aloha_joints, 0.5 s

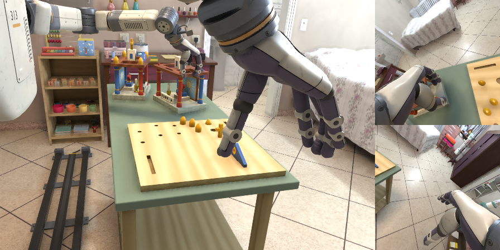R joints 5 110 -2 116 -89 51 -149, 484 -419 287, 0 0 -100, 100 0 0, 96, tips 15 -12 123, 21 106 124, 4 106 125, -13 107 122, -28 104 102. L joints 78 64 -75 98 54 -74 61, 613 396 187, 0 -1 -100, -91 -42 0, 40, tips 15 -19 125, 24 -74 125, 6 -74 125, -10 -40 66, -22 -39 60. Torso joints 671. Base. Camera 294 -704 439, 26 89 -38, 96 -26 5
[1.356, 1.125, -1.317, 1.710, 0.940, -1.294, 1.062, 0.42, 0.015, -0.019, 0.125, 0.024, -0.074, 0.125, 0.006, -0.074, 0.125, -0.010, -0.040, 0.066, -0.022, -0.039, 0.060, 0.087, 1.923, -0.040, 2.023, -1.547, 0.887, -2.603, 1.00, 0.015, -0.012, 0.123, 0.021, 0.106, 0.124, 0.004, 0.106, 0.125, -0.013, 0.107, 0.122, -0.028, 0.104, 0.102, 0.671, 0.000, 0.000, 0.000]

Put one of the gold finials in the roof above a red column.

[1.279, 0.902, -1.393, 1.790, 0.754, -1.434, 1.410, 0.42, 0.015, -0.019, 0.124, 0.024, -0.075, 0.125, 0.007, -0.074, 0.126, -0.010, -0.040, 0.066, -0.021, -0.040, 0.059, 0.087, 1.922, -0.041, 2.023, -1.548, 0.886, -2.602, 1.00, 0.015, -0.012, 0.123, 0.021, 0.106, 0.124, 0.004, 0.106, 0.125, -0.013, 0.107, 0.122, -0.028, 0.104, 0.102, 0.671, 0.000, 0.000, 0.000]
